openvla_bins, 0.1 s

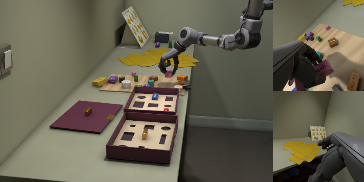R 655 -425 2228, -56 76 33, -43 -61 67, 96, tips 15 -12 123, 26 105 124, 5 106 125, -16 106 122, -40 102 103. L 173 -102 2029, 5 95 32, 93 8 -37, 29, tips 15 -25 124, 23 -70 125, 5 -70 125, -12 -42 57, -28 -39 51. Base. Camera 676, 0 -94 -33

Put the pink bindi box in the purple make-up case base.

128 128 128 128 128 128 255 128 128 128 128 128 128 128 128 128 128 128 128 128 128 128 126 134 111 127 124 124 39 128 128 128 128 128 128 128 128 128 128 128 128 128 128 128 128 128 128
